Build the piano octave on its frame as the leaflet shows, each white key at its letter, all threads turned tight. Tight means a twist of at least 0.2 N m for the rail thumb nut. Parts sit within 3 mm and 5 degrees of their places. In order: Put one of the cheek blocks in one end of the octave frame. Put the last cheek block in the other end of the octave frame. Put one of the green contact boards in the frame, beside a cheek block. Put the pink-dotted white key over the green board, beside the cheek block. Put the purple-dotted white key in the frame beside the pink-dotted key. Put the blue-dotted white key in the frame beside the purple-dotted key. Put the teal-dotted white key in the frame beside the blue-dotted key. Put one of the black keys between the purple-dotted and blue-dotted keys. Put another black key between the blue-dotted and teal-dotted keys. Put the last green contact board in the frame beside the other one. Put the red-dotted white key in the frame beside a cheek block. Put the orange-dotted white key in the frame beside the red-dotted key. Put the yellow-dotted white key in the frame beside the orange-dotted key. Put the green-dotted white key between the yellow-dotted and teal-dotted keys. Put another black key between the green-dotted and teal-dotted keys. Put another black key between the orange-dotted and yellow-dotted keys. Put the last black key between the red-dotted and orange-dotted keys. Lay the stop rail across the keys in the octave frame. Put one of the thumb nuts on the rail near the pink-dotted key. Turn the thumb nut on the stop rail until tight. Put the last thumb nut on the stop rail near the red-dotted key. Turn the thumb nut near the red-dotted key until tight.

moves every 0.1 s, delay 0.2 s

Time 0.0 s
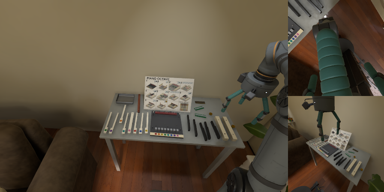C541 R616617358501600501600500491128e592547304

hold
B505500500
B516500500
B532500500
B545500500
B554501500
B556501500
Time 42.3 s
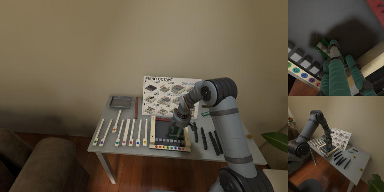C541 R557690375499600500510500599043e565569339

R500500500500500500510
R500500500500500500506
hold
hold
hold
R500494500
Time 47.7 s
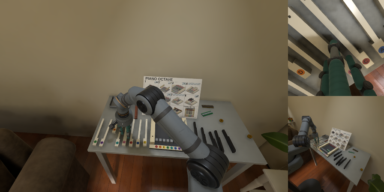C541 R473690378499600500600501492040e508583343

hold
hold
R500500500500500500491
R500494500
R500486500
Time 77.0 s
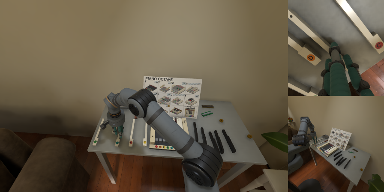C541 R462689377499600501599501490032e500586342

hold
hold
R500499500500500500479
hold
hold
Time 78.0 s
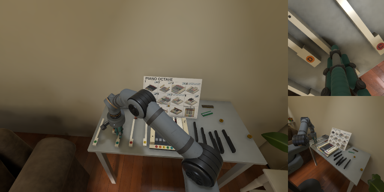C541 R462690376499600501599501490019e500586342

hold
R500493500
R500484500
R501471500
R502461500
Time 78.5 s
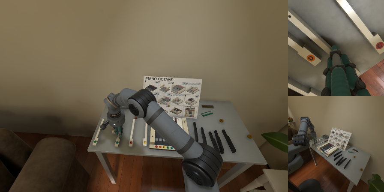C541 R462688376499600501599501490019e501586342

R513459500
R527463500
R541475500
R550489500
R553498500
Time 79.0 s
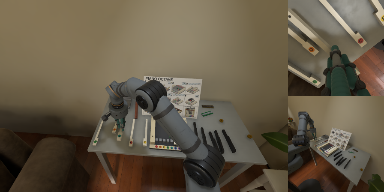C541 R470669377499600502599502490019e508573339

R553500500
R554500500
R554500500
R553500500
R553500500
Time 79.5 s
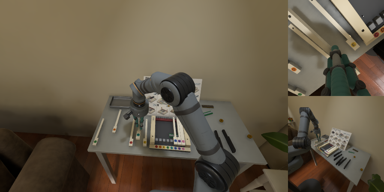C541 R499668377499600501599501490019e529564336

R553500500
R553500500e535497494
R553500500
R554500500
R547505501
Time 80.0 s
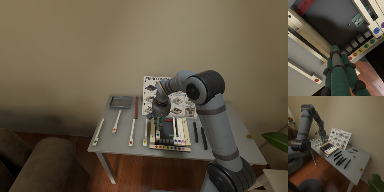C541 R529668376499600501599501490019e548559333

R537513501
R524518501
R511519500
R502513500
hold
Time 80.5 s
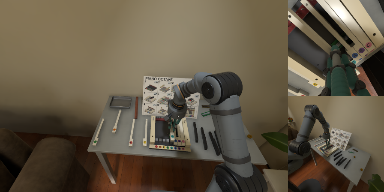C541 R549674376499600500599501490019e561560333

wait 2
R500500500
hold
R500501500
R499503500
R499505501
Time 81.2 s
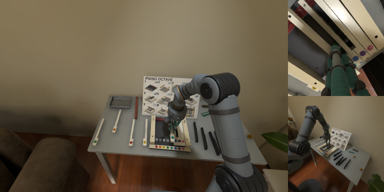C541 R549676376500600501599501490019e561562334

R500505501
R500505500
R500505499
R500506499
R500506500
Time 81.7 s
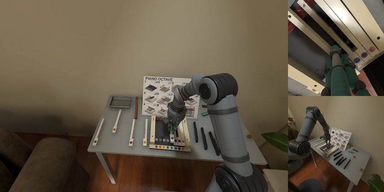C541 R549678377500600501599501490019e560563336

R500506500
R500505500
R501505500
hold
hold
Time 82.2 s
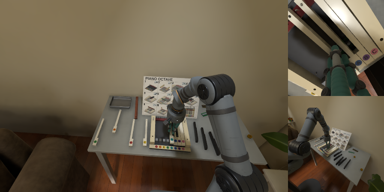C541 R549682376500600501599501490019e560565337

R500500500
hold
R500500500500500500510
R500500500500500500505
hold
hold
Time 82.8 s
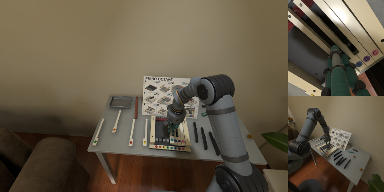C541 R549682376499600501599501490020e560565337

R500498500
R500492500
R502485500500500500508
R512483500500501500500
R525485501
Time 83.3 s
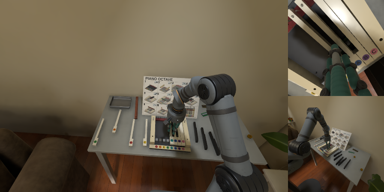C541 R549680376499600501599501490024e560564337

R538492501499502500500
R545497501500503500500
R548500501500503499500
R549500501500503499500
R548501501500503500500
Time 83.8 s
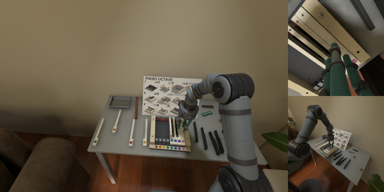C541 R567675377500600501599501486032e570561333

R547502502500503500500
R539508501
R528515501500501499500
R515518501500501499500
R506516501
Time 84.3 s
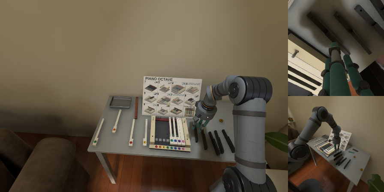C541 R591677377500600500598501482032e584563333

R501509500
hold
hold
hold
R500501500
